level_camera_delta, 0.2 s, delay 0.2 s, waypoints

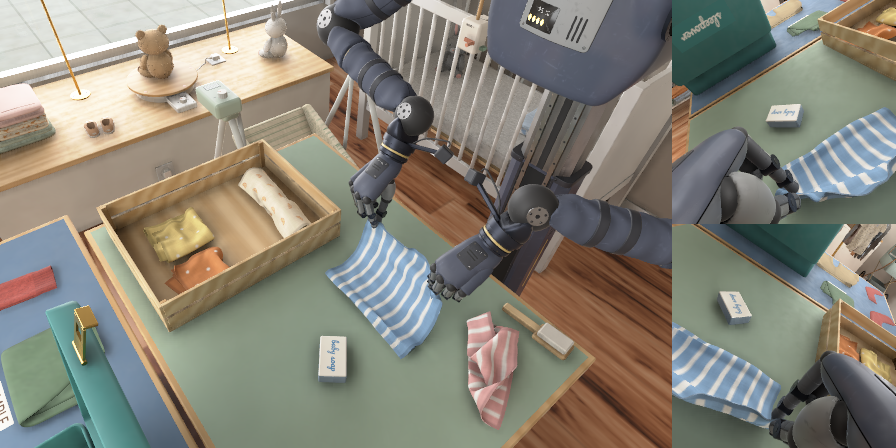R 102 683 661, 8 99 -8, -81 2 -58, 0, tips 14 38 125, 17 50 125, 6 45 63, -10 43 56, -22 41 51. L 208 687 507, -10 98 18, 83 -2 56, 0, tips 16 -39 125, 21 -53 126, 6 -45 63, -10 -43 56, -22 -42 51. Base. Camera 1604, 2 72 69, 100 -3 0

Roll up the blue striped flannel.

R526529518501500500501t503519493i503483493m500499501r500500500l500500500 L527530518503500496500t500482493i498517493m500501500r500501500l501501501 B499500501
